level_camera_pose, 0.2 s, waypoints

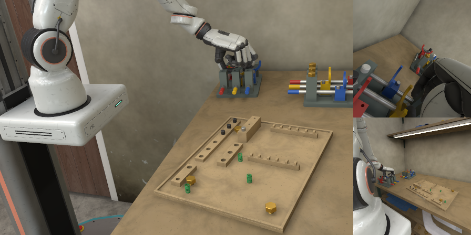R 171 471 1310, 18 98 -5, 94 -18 -29, 10, tips 24 45 154, 25 89 157, 9 63 102, -14 57 92, -30 54 82. Base. Camera 541, -6 42 90, 99 13 0
R543618578518598495594482471010t500500500i500500500m500500500r500500500l500500500 B500500500

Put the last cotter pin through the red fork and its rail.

R543618578518598495594482471009m499500503l500501502
